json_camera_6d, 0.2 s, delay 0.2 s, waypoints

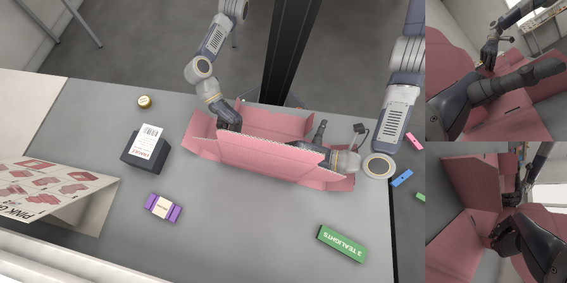R 47 -2 685, -11 91 40, 96 21 -20, 0, tips 13 37 124, 25 49 125, 3 49 124, -10 43 56, -22 42 51. L 242 34 684, -36 11 93, 89 35 30, 40, tips 122 -3 32, 21 -58 126, 4 -58 125, -12 -59 122, -26 -62 109. Base. Camera 682, -11 -38 -92
{"right": {"position": [0.047, -0.002, 0.685], "rotation": [0.269, -0.363, 0.892, 0.957, 0.208, -0.204], "gripper": 0.000, "thumb": [0.013, 0.037, 0.124], "index": [0.025, 0.049, 0.125], "middle": [0.003, 0.049, 0.124], "ring": [-0.010, 0.043, 0.056], "little": [-0.022, 0.042, 0.051]}, "left": {"position": [0.242, 0.034, 0.684], "rotation": [0.288, -0.930, 0.227, 0.888, 0.348, 0.301], "gripper": 0.040, "thumb": [0.122, -0.003, 0.032], "index": [0.021, -0.058, 0.126], "middle": [0.004, -0.058, 0.125], "ring": [-0.012, -0.059, 0.122], "little": [-0.026, -0.062, 0.109]}, "base": [0.000, 0.000, 0.000]}

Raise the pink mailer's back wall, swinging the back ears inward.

{"right": {"position": [0.046, 0.002, 0.688], "rotation": [0.272, -0.373, 0.887, 0.956, 0.209, -0.206], "gripper": 0.000, "thumb": [0.013, 0.036, 0.124], "index": [0.023, 0.051, 0.125], "middle": [0.003, 0.050, 0.124], "ring": [-0.011, 0.042, 0.056], "little": [-0.022, 0.042, 0.051]}, "left": {"position": [0.244, 0.037, 0.697], "rotation": [0.283, -0.938, 0.199, 0.897, 0.333, 0.290], "gripper": 0.038, "thumb": [0.122, -0.001, 0.031], "index": [0.021, -0.057, 0.126], "middle": [0.003, -0.053, 0.126], "ring": [-0.012, -0.059, 0.122], "little": [-0.023, -0.062, 0.109]}, "base": [0.000, 0.000, 0.000]}
